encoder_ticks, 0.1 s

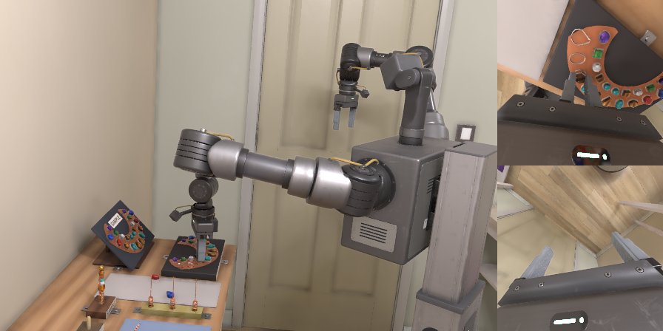R joints -24 147 28 86 -83 50 116, 479 -445 384, 0 0 -100, 0 100 0, 110. L joints 102 36 -116 102 -70 6 28, 524 283 47, 0 0 -100, 80 -60 0, 17. Torso joints 690. Base. Camera -429 1326 670, 59 -77 -23, -78 -62 7
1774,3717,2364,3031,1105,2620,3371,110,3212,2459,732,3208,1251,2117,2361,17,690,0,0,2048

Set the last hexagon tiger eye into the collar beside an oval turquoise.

1774,3717,2363,3030,1105,2620,3371,110,3209,2458,731,3204,1254,2115,2352,0,690,0,0,2048
